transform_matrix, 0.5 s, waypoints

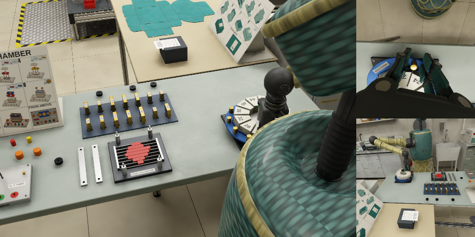R 446 -305 68, -1 0 -100, 51 86 0, 31. Base. Camera -159 391 899, 66 -39 -64, -51 -86 -1
matrix: -0.861 0.508 -0.008 0.446 0.508 0.861 -0.001 -0.305 0.007 -0.005 -1.000 0.068; gripper: 0.031
base: 0.000 0.000 0.000

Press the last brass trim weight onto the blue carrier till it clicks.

matrix: -0.861 0.508 -0.009 0.446 0.508 0.861 -0.001 -0.304 0.007 -0.006 -1.000 0.102
